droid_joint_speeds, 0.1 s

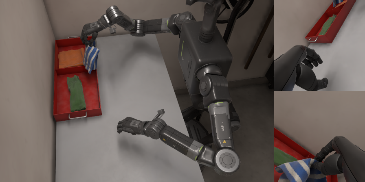R joints 57 34 -25 110 33 -92 29, 564 -224 265, 32 2 -95, 94 7 32, 0, tips 14 37 125, 21 50 126, 9 52 126, -12 47 122, -28 49 109. L joints 19 77 -30 128 66 -37 9, 403 243 93, 21 -15 -97, -76 60 -26, 40, tips 15 -19 124, 21 -74 125, 4 -74 126, -12 -75 122, -28 -77 109. Torso joints 310. Base. Camera 462 894 1234, -9 -61 -79, -99 15 0

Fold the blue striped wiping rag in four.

[0.17, -0.39, -0.30, 0.09, -0.20, -0.27, 0.22, 1.00, 0.000, 0.000, 0.000, 0.000, 0.000, 0.000, 0.000, 0.000, 0.000, 0.000, 0.000, 0.000, 0.000, 0.000, 0.000, 0.00, 0.00, 0.00, 0.00, 0.00, 0.00, 0.00, 0.58, 0.000, 0.000, 0.000, 0.000, 0.000, 0.000, 0.000, 0.000, 0.000, 0.000, 0.000, 0.000, 0.000, 0.000, 0.000, 0.000, 0.000, 0.000, 0.00]
